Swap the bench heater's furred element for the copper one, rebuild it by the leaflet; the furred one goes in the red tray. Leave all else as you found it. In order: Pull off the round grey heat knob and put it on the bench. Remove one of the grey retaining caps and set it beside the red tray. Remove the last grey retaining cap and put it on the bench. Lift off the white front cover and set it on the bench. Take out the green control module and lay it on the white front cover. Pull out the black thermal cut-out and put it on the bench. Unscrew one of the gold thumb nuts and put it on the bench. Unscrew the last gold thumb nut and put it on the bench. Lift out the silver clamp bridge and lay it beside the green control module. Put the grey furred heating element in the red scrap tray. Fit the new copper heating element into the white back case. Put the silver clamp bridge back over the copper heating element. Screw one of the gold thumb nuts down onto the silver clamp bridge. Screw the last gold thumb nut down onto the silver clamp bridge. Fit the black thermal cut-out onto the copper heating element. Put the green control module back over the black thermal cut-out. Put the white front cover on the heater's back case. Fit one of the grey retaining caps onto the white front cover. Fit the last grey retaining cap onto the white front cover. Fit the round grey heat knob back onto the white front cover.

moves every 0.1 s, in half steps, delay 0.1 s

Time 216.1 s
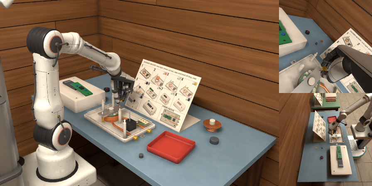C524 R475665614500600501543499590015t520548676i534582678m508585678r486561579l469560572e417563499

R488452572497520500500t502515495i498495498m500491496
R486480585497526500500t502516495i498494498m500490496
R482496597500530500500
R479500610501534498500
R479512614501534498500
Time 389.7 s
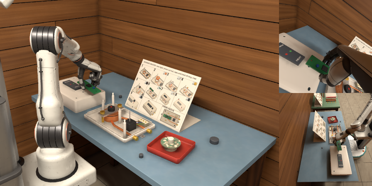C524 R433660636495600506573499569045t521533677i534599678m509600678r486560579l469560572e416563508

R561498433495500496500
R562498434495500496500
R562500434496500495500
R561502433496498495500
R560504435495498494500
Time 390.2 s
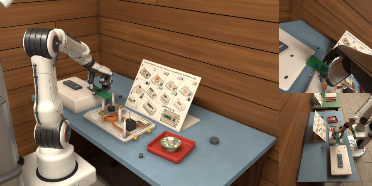C524 R450660619498600503572499570045t522533677i533599678m509599678r486561579l469560572e415563493

R557506438496500492500
R551508446498500493500
R542514454
R532520464497500498500
R521526476
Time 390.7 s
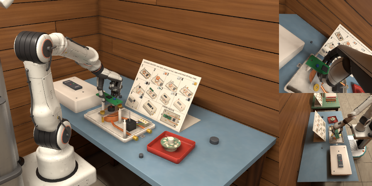C524 R463664605502600501571498570045t522533677i533599678m509599678r486561579l469560572e412563485

R511526488
R504514495
hold
hold
R500498500
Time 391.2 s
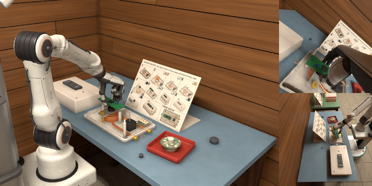C524 R464667603503600501571498570045t522533677i533599678m509599678r486561579l469560572e412563486

hold
R502502501499502502500
R502506501499502504500
R500508500499502504500
R501510498
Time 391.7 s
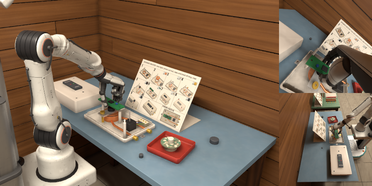C524 R464669604500600500572500569045t522533677i533599678m509599678r486561579l469560572e413563488

R501510498
R500510497
R500506497
R500502500
hold
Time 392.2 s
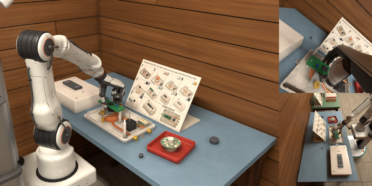C524 R464671604500600500572500569045t522533677i533599678m509599678r486561579l469560572e413563489

R501498498
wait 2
R501502498
R501504498
R498504499
R498502499t500507498i500496499m500497499
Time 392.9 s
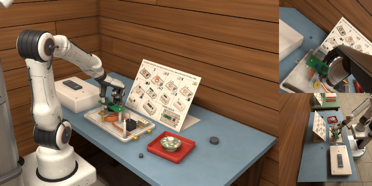C524 R464672604500600500572500569045t522533677i533599678m509599678r486561579l469560572e414563490

Rt500501500i500499500m500499500
R501500498t500499500i500501500m500501500
Rt500499500i500502500m500502500
Rt500498500i500503500m500503500
Rt500498500i500503500m500503500
Rt500493500i500507500m500507500r500499502l500499502
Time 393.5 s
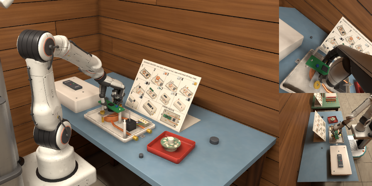C524 R464672604500600500572500569052t521529677i534602678m509602678r486561579l469560572e414563490

Rt500495500r500497509l501497508
Rr500499507l501498505
Rr500499504l501498508
Rr500500503l501499506
hold
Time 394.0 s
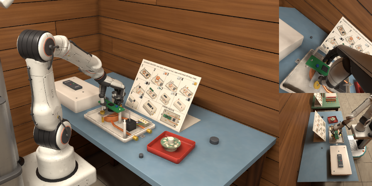C524 R464672604500600500572500569063t521524677i534608678m509608678r486558587l469556582e414563490

R501496498r500500503
Rr500500503l500500501
R500482497t500497500i500503500m500503500
R498458499r500500503
R490438510t500498500r500499502
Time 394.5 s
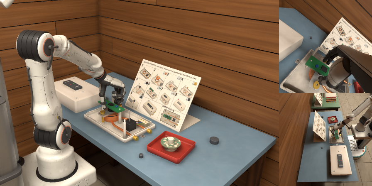C524 R464668604500600500572500569067t521522677i534610678m509610678r486558592l469556584e413563487

R470430533
R448444559r500499501
R427470580
R416496592
R409504597
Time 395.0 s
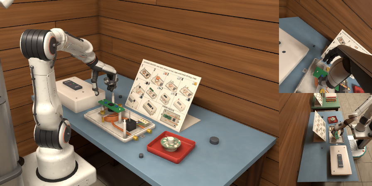C524 R449657621501600500572500569068t521522677i534611678m509611678r486557594l469556584e416562496

R409504597
R413502595502500501500
R413502595
R410504595
R412508594
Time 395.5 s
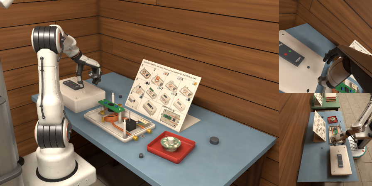C524 R424658648501600499573500569068t521522677i534611678m509611678r486557594l469556584e413566522

R417510590
R427510580
R435512569
R454516551
R471520531
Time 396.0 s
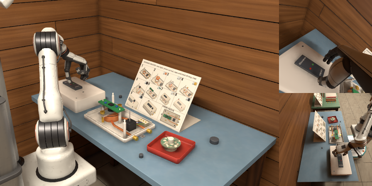C524 R404662668501600499573500569068t521522677i534611678m509611678r486557594l469556584e406577543

R485518516
R494508505
hold
hold
hold
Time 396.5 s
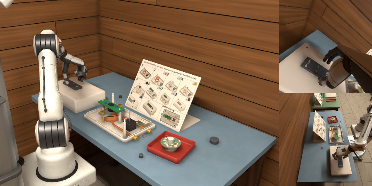C524 R402664671500600500573500569068t521522677i534611678m509611678r486557594l469556584e405578545

R499500492500502500500
R498504486
R500502487
R502498494502500501500
R501498498
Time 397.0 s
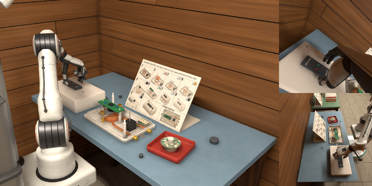C524 R402665669500600500573500568068t521522677i534611678m509611678r486557594l469556584e405577544

hold
hold
R500500497
R497502498498500499500
R498506499
R500508497
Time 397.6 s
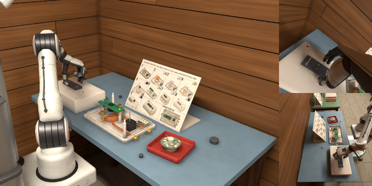C524 R401666669500600500573500568068t521522677i534611678m509611678r486557594l469556584e404578545

R502508497
R501506498
R501506498
R500508497
R500508497
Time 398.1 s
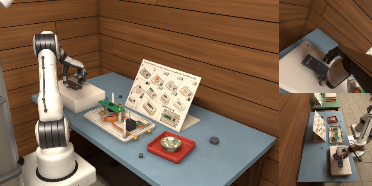C524 R402668669500600500573500568068t521522677i534611678m509611678r486557594l469556584e404578545

R500508497
R501506498
R501506498
R502508497
R500498497
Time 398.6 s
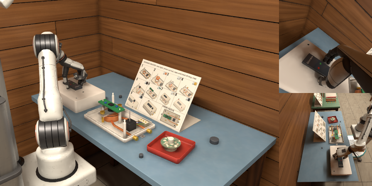C524 R402670669500600500573500568068t521522677i534611678m509611678r486557594l469556584e404579546

hold
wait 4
Rt500503500i500497500m500498500
Rt500505500i500495500m500495500
Rt500505500
Rt500505500i500495500m500495500
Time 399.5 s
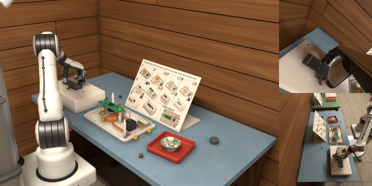C524 R401670669500600500573500568062t521525677i534608678m509608678r486557594l469556584e404579546

Rt500504500i500495500m500495500
Rt500504500i500495500
Rt500504500i500495500m500496500
Rt500504500i500495500m501500500
R501500496t500505500i500500499m500501500
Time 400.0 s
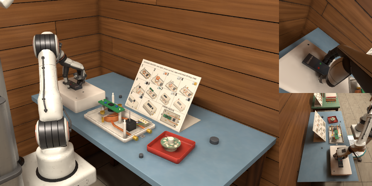C524 R402670669500600500573500568050t522531677i534602678m509602678r486557594l469556584e404579546

Rt500506499i499497499m500497499
Rt501517496i499491498m499491498r500501497l501500497
Rt502527493i498484497m500485496r500500496l501501496
Rt502529492i498483497m500485496r500500496
Rt502530491i498483496m500485495r499500496l501501496
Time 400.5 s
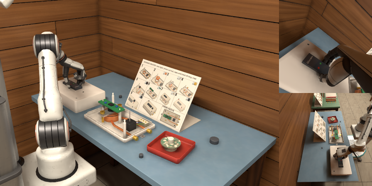C524 R402670669500600500573500568046t522534676i534601678m509601678r486557590l470557581e404579546

Rr499500496
Rr500501496l501501497
Rt502530492r500501496l500501497
hold
Rr500501496l500501497
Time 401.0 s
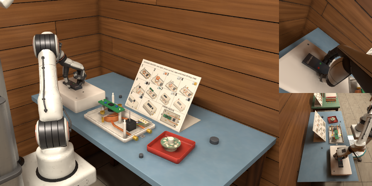C524 R402670669500600500573500568046t522534676i534601678m509601678r486558584l470558576e404578546

hold
Rr500501497l500501497
R501498498
R501492498r499502498
R501484496
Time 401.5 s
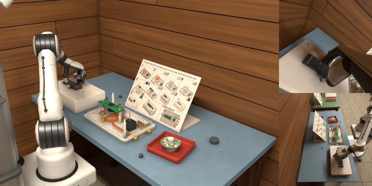C524 R402670669500600500573500568046t522534676i534601678m509601677r486559580l469559572e404579546

R504462495
R508438489
R519410479
R530394467
R542392454
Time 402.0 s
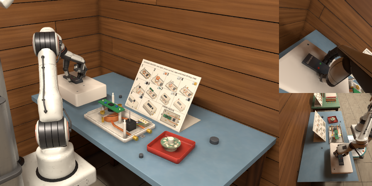C524 R406653665500600500573500568046t522534676i534601678m509601677r486560580l469560572e407574538

R553402443
R567428428
R577456415
R583480410
R586492407
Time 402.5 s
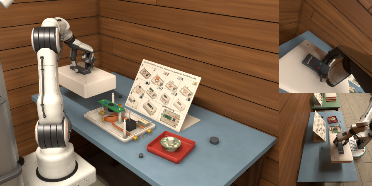C524 R424637645500600500573500568046t521534676i534601678m509601677r486560580l469560572e414565516

R586496407
R586496407498500499500
R587496405
R584496408498500499500
R586496407
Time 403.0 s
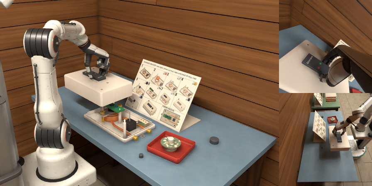C524 R448637620500600500572500569046t521534676i534601678m509601677r486560580l469560572e415563491

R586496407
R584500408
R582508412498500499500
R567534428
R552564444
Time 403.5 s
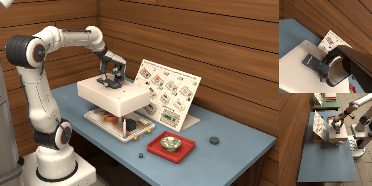C524 R470641597499600500572500569046t521534676i534601678m509601677r486560580l469560572e407565477

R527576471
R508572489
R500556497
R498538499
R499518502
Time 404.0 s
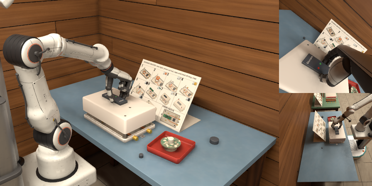C524 R474658593500600500572500569016t523553672i532589675m509591674r486560580l469560572e407565479

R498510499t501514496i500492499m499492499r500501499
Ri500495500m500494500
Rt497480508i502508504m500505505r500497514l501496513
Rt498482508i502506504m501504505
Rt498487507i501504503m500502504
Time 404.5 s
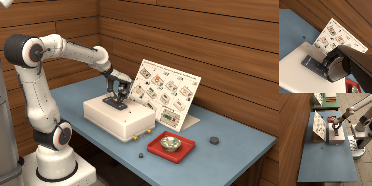C524 R474660593500600500572500569017t522550675i533589677m509588677r486557590l470555582e407564479

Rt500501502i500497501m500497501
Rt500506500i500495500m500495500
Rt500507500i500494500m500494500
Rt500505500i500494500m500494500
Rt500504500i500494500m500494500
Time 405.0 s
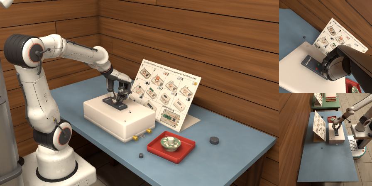C524 R474660593500600500572500569006t521555677i534582678m509581678r486558593l469555585e407564479

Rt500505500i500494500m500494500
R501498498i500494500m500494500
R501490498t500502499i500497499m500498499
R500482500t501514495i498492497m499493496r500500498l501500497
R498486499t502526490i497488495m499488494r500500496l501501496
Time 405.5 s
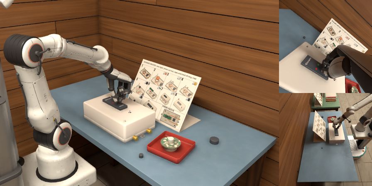C524 R474658593500600500572500569000t522560676i534575678m509575677r486558593l470555584e407565479

R501494498t503528489i497487495m499487494r500500496
R501498498t502518493i498491497m500491496r500500496l501501496
Rt501509496i499495498m499495498r500500496l501501496
Rt500501499i500499500m499499500r500501496
Rt500500499i501500500m499500500r500501496l500501497
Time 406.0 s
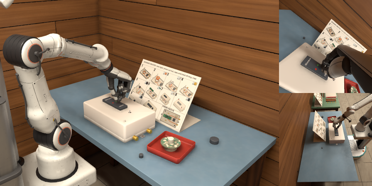C524 R474657593500600500572500569000t521562676i534574678m508573677r486558586l470557578e406565479

Rt500498500i500504501
Rt500484503i502519504m499494493r500500499
Rt499461505i498538505m498482465r500499503l501499501
Rt499439502i492558500m500485441r500498504l501498503
Rt502448499i488553495m501496445r500497505l501498506
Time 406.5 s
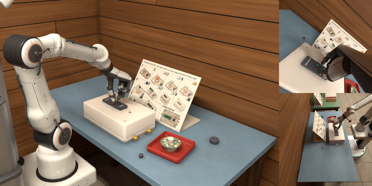C524 R474657593500600500572500569040t521524681i533614683m506555641r486557586l470557578e407565479

Rt501464496r500498504l500499505
Rt500480495i494515495m501503490r500500503l500500505
Rt499490497i497504498m501502494r500501502
Rr500501502
Rr500501502
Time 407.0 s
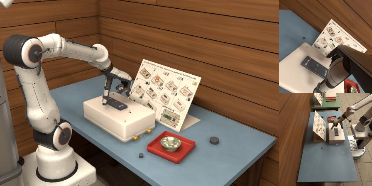C524 R474657593500600500572500569096t521485675i522644678m509561607r486556592l470556584e407565479

Rm500501499
R502498501t500508501i500499500r500501502
R501496508t500513501i500493500
R501494516t500516501i500491500
R501494526t500513500i500492499
R501494536500502500500t500513500i500491499
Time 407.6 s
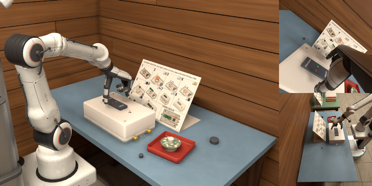C524 R474656596500600499572500569077t522499676i522634679m509562606r486557594l470556584e408564481

R501496546500510500500t500514500i500489500
R500498550500518500500t500514500i500488500
R501498556500520500500t500511499i500488500
R500498560501516498500t500509495i500489496
R501498561501514498500t500509488i500488488
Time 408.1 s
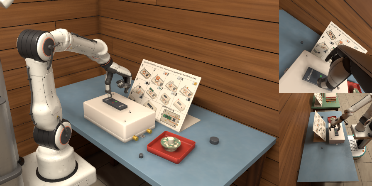C524 R474655609500600499581501559049t522519676i522616678m509562606r486557594l470556584e415562495

R501498561503514500500t500509484i501488480
R500498560503512500500t500504491i502489483
R498496562500512500500t501505490i502490491
R500496560500514500500t502509494i501491498
R501498561501514498500t502511494i500496500
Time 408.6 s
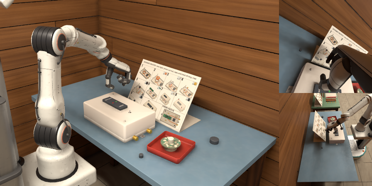C524 R474655627500600499588501548027t523531658i524597657m509562606r486557594l470556584e421564513

R501498561503512500500t500499500i500498499r499500499
R501498561503512500500t500503498i501493497m500500497r499500497l500500498
R500498560501514498500t500497500i500498500m499500500r499500500l500499500
R500496560501514498500t501505499m500500501r500500501l500500501
R500496560500514500500t501507498i501497499m500500499r500501500l501500500
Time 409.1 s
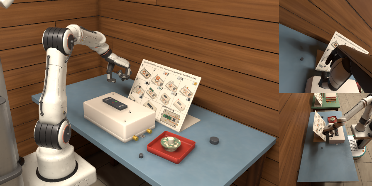C524 R474655644500600499593500536018t524537655i525591656m509562604r485557593l469555584e423570531

R501498561502514501500t501503500i500501500m500500501r500500501l501500500
R501500561503514500500t500501500
R501500558501514498500r500500501l500500501
R499512554501512498500
R501526546501506498500
